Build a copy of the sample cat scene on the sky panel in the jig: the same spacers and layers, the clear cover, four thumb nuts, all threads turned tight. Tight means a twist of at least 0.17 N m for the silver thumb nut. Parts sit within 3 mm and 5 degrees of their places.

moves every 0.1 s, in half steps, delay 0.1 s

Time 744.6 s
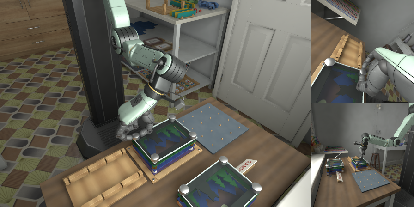C538 R484628367500600501405500469013t520534629i524578631m508554576r487552568e470578455

Rt502499500i499502500m500500507r500497508
Rm500500507r500499507
Rm500499506
Rm500499505r500500503
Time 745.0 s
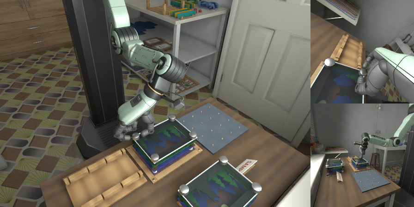C538 R484628367500600500405500469019t522530629i523583630m508554585r487548577e470578455

hold
R500496500r500500501
R500488500
R502478501
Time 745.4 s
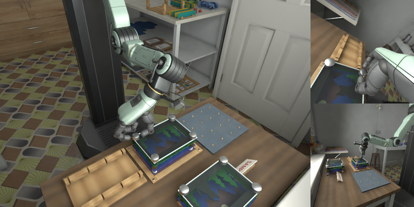C538 R484628367500600500405500469018t522530629i523583630m508553589r487548579e470578455

R503466497500496500500
R508464488499490502500
R519478475499480502500
R527494463500470500500
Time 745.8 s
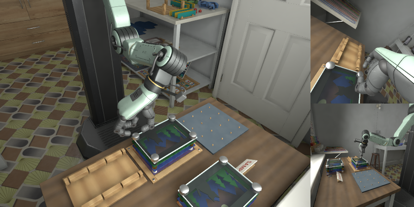C538 R485621366500600500406500465018t522530629i523583630m508553589r487548580e471577454

R535502452500462500500
R539502445498456499500
R541500446498456499500
R535500451498460499500
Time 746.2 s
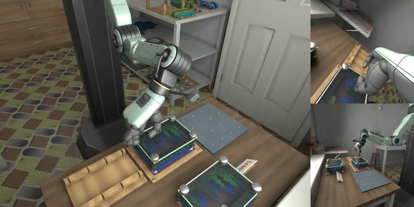C538 R492621355499600500419500441018t522530629i523583630m508553589r487548580e473575451

R528500459498468499500
R523504470499476497500
R514506482499484497500
R508506490498490499500
